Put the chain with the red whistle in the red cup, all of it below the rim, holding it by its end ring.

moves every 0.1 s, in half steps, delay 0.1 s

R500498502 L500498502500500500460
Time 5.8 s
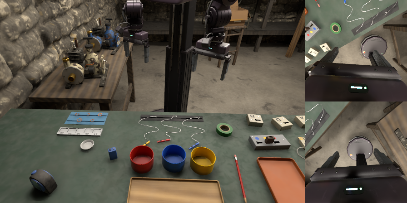C536 R484596467500600500421500562110e478573552 L557593420500600500421500562110e621500448

L494502503500498500460
L488508502500498500460
R499500504 L476518500500494500500
L461530496500490500460
L448544494498488500460
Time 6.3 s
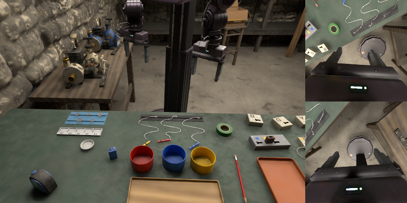C536 R484596467500600500421500562110e478573552 L552598419500600501418500558073e616500443

L442554493498486500460
L445562494500484500460
L446566494500482500473
L448570494498484500500
L451574495498484500500e424530469
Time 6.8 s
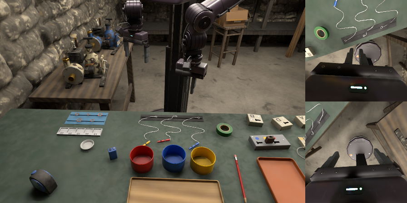C536 R484596467500600500421500562110e478573552 L538613417501600500411500546017e601503433

L457572496500484502500e434530478
L465568497500486502500e439536485
L475552498498490500500
L484532500498494500500
L492516501
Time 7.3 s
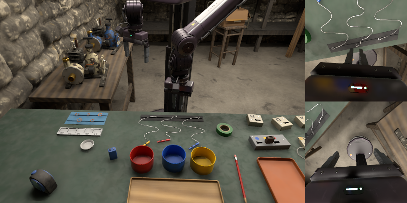C536 R484596467500600500421500562110e478573552 L528632415500600500406500534017e583512427

hold
hold
hold
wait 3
L499496504
hold
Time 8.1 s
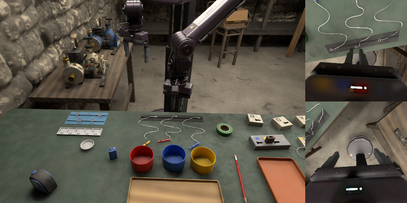C536 R484596467500600500421500562110e478573552 L528633415500600500406500534017e582513427

L501496504
hold
hold
L501514508
L504530514
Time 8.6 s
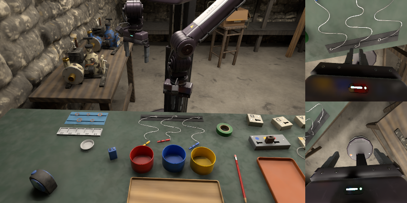C536 R484596467500600500421500562110e478573552 L528633416500600500406500534017e582513427

L505536517500498500500
L504534516
L504526512
L501518506
L500512502
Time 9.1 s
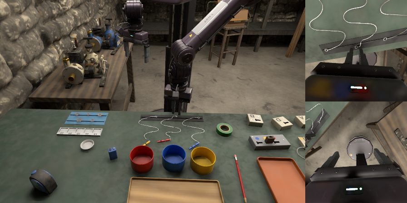C536 R484596467500600500421500562110e478573552 L529642419500600500406500534017e580518428

L500508502
L500504502
L500500500
L500498500500500500483
hold
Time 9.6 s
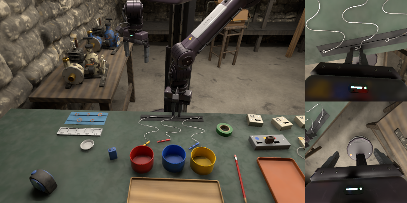C536 R484596467500600500421500562110e478573552 L529644418500600500406500534017e579519428

hold
R500498502
hold
hold
hold
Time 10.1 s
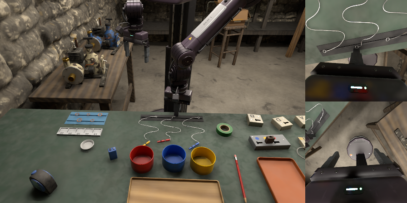C536 R484596467500600500421500562110e478573552 L530644419500600501406500534000e579519428

hold
L500498502500500500500
hold
hold
hold
L500498502498500500517
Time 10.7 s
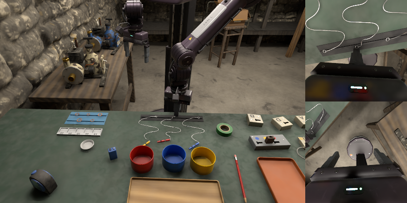C536 R484596467500600500421500562110e478573552 L530644419500600501406500534000e579519428

hold
hold
hold
hold
hold
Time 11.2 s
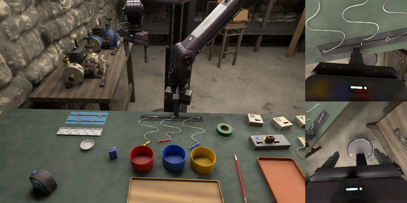C536 R484596467500600500421500562110e478573552 L530644419500600501406500534006e580519428

hold
hold
L498492502
L498474500498500500500
L497462496
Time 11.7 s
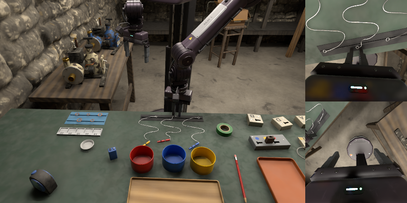C536 R484596467500600500421500562110e478573552 L529642419500600500406500534017e581518428

L497468490
L494478485
L493482483
L494484485498500500500
hold
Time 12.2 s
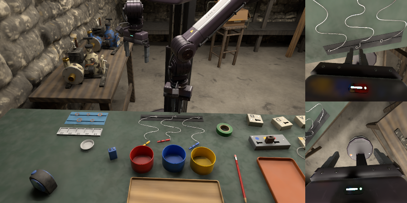C536 R484596467500600500421500562110e478573552 L528636415500600500406500534017e582515428

L500496502
hold
hold
L500510510500498500500
L501522518502494500500
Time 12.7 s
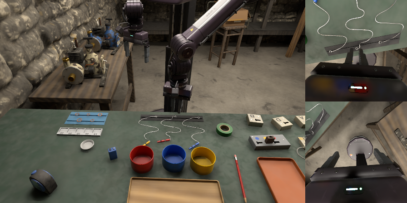C536 R484596467500600500421500562110e478573552 L528635414500600499406500534017e582515428

L501526522502492500500
L501524520500492500500
L502522514500494500500
L501516506
L498510502
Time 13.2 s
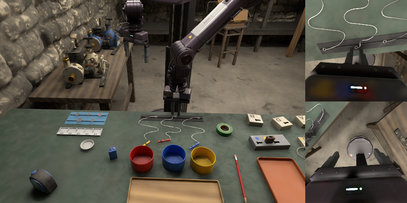C536 R484596467500600500421500562110e478573552 L528642418500600500404500528017e580519428

L498506502e488502498
L500504500
L502500498
L501500496
hold
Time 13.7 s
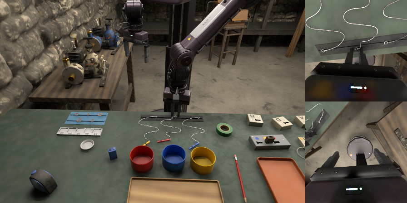C536 R484596467500600500421500562110e478573552 L528644418500600500404500528017e579520428

hold
hold
hold
hold
hold
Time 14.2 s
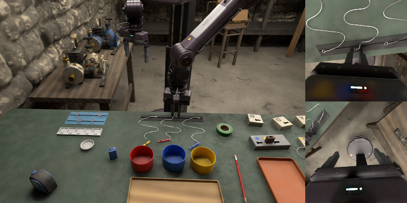C536 R484596467500600500421500562110e478573552 L528644417500600500404500528017e579520428

hold
hold
hold
L500500502500500500483
hold
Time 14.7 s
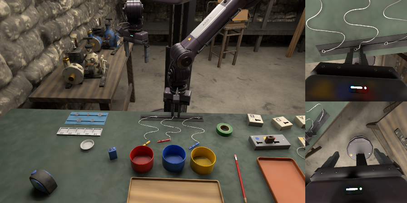C536 R484596467500600500421500562110e478573552 L528644417500600500404500528017e579520428

hold
hold
hold
hold
hold
hold
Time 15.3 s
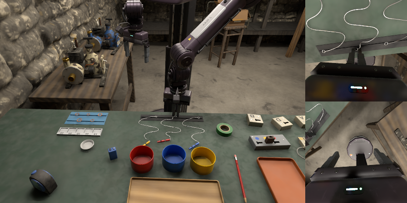C536 R484596467500600500421500562110e478573552 L529644417500600500404500528008e579519428

L498492500
L495480495498500500500
L490462475492500503500
L498502502500500500500
hold
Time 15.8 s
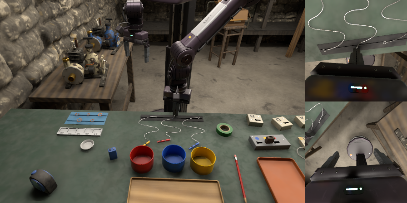C536 R484596467500600500421500562110e478573552 L528642418500600501404499528001e580519428

hold
hold
hold
L500500502
L498496502
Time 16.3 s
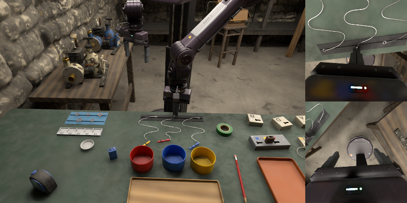C536 R484596467500600500421500562110e478573552 L528642418500600501404500528001e580519428

L498492502
L499486504
L501484504
L501486504
L500488502
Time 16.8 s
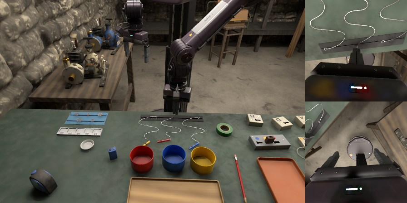C536 R484596467500600500421500562110e478573552 L528639418500600501404499528001e581518428

L500488502
L500488502
hold
hold
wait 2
L498490500
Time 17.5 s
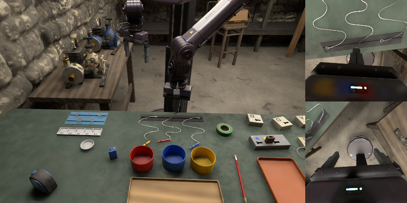C536 R484596467500600500421500562110e478573552 L528637418500600501404499528001e582516428

L495478495498500500500
L488462476494500503500
L481446454491500505500
L474432437487500506500e503470495
L469424430483500507500e503466495
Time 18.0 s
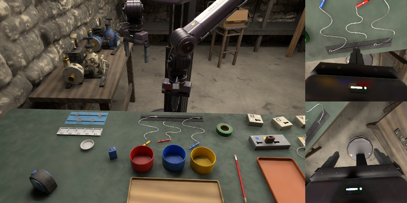C536 R484596467500600500421500562110e478573552 L525628410497600496404498528001e584513428

L467422430483500507500e501466496
L472422435483500507500
L475420439483500509500
L478422447483500509500
L481422454483500507500
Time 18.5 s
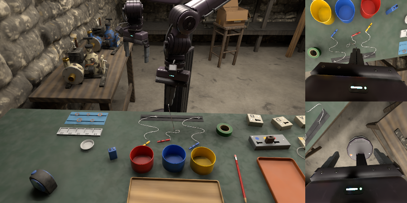C536 R484596467500600500421500562110e478573552 L517605390488597479404495528001e587503427

L482420462483500507500
L486420474483500509500e519474503
L491422481483500509500
L495422493483500507500
L498422498483500507500
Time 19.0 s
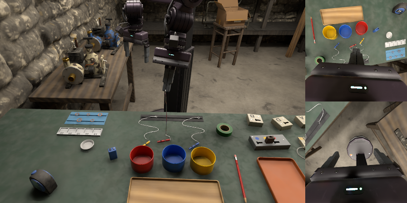C536 R484596467500600500421500562110e478573552 L513583382481591464405492530001e594497430

L498422500483500509500
L498420500483500509500
L498420500483498507500
L495422497483498507500e516484510
L486422490485500508500e509482507
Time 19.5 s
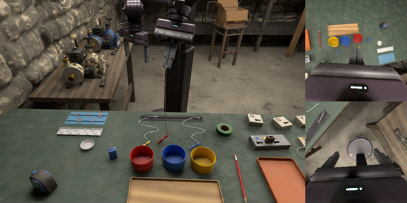C536 R484596467500600500421500562110e478573552 L513562381475583449405490530001e602494433

L481422479485500508500e498484500
L475428469488500504500
L470440464492500501500
L468456462
L470472464
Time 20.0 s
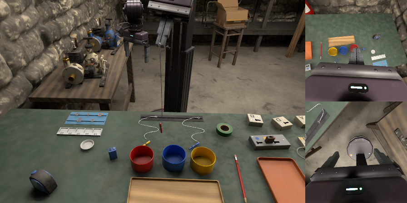C536 R484596467500600500421500562110e478573552 L506545372472577443406489531001e597489432

L470486464
L470496464
L472498464
L470498464e458490488
L471498466
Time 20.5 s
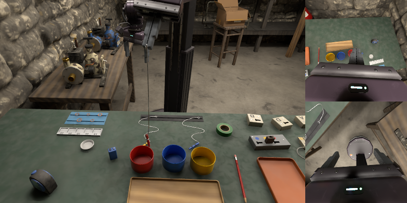C536 R484596467500600500421500562110e478573552 L499544362472577443406489531001e589488429

L473496470
L483498478
L490496487
L495496497
hold
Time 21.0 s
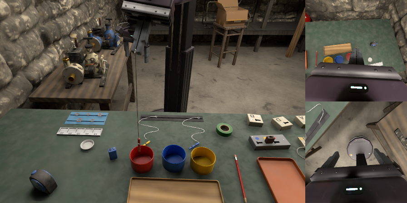C536 R484596467500600500421500562110e478573552 L493544355472577443406489531001e581487427

hold
hold
hold
hold
hold
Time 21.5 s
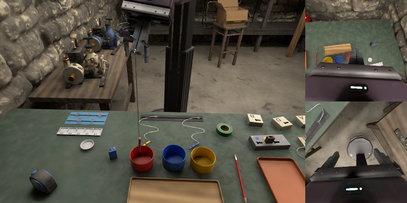C536 R484596467500600500421500562110e478573552 L493543355472577442406489531001e581487427

L501498506
hold
hold
hold
hold
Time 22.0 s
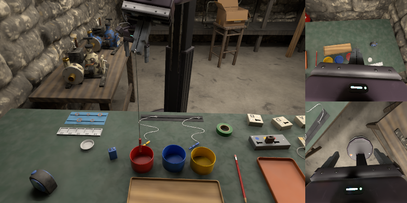C536 R484596467500600500421500562110e478573552 L493544356472577442406489531001e581487427

hold
hold
hold
hold
hold
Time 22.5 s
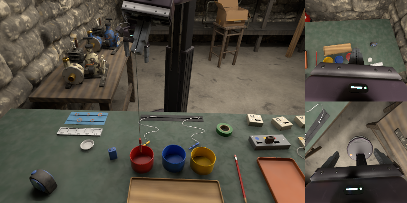C536 R484596467500600500421500562110e478573552 L493544356472577442406489531001e581487427

hold
hold
hold
hold
hold
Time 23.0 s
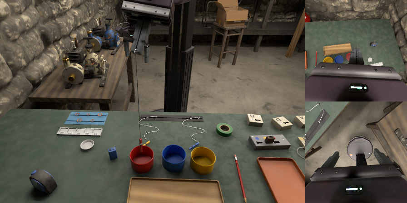C536 R484596467500600500421500562110e478573552 L493544356472577442406489531001e581487427

hold
hold
hold
hold
hold
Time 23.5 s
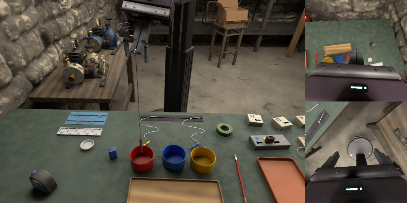C536 R484596467500600500421500562110e478573552 L493544356472577442406489531001e581487427

hold
hold
L499526504
L498554502502500500500
L498564502
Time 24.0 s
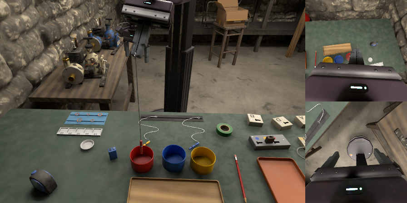C536 R484596467500600500421500562110e478573552 L493550356472577443406489531001e580489426

L498558502502500500500
L499550504e490512498
L499540506
L499534506502500500500
L501536504
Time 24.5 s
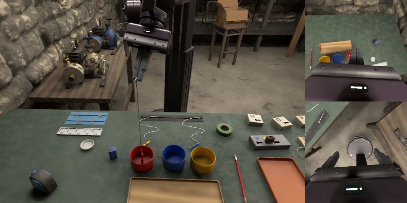C536 R484596467500600500421500562110e478573552 L493563355472578444406489531001e579493426

L498536502
L500536502
L501536504502500500500
L499536504
L499534504
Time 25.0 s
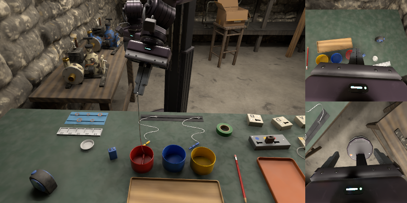C536 R484596467500600500421500562110e478573552 L493573355473579446406488531001e578497425

L501536504
L501540504502500500500e484516498
L501550504e479514497
L499564504502500498500
L501580504
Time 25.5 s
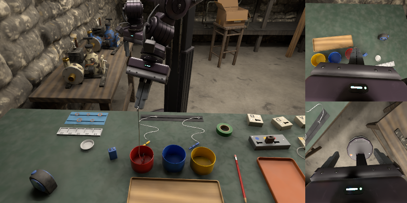C536 R484596467500600500421500562110e478573552 L493588355473580447405489530001e573502425

L501588504502500500500
L501592504504500499500
L500592502e454546505
L500592498502500498500
L499588496502500500500
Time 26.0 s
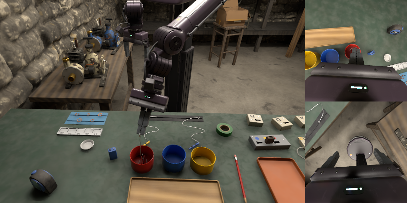C536 R484596467500600500421500562110e478573552 L493612355474582449405489530001e566512425

L499584496502500500500
L501572496
L500554500
L502530502
L503512504
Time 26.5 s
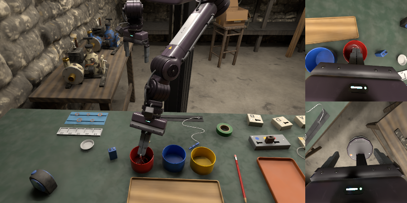C536 R484596467500600500421500562110e478573552 L492632353475583450405489530001e554527431

L501502504
hold
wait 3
L501494504
hold
hold
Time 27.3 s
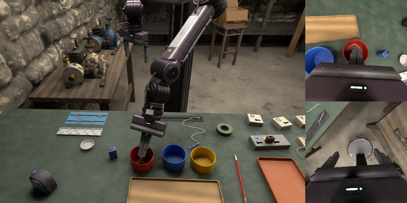C536 R484596467500600500421500562110e478573552 L492633353475583450405489530001e553529432

L501496504
hold
hold
L501496504500500500517
hold
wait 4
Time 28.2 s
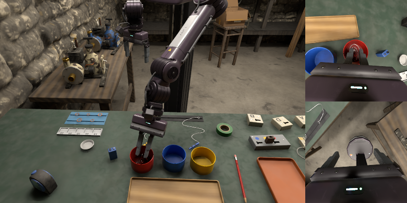C536 R484596467500600500421500562110e478573552 L492632353475583450405489530018e553529431

L501488506
L504470512e514476488
L509446517e535456478
L512426524e549446476
L512414526
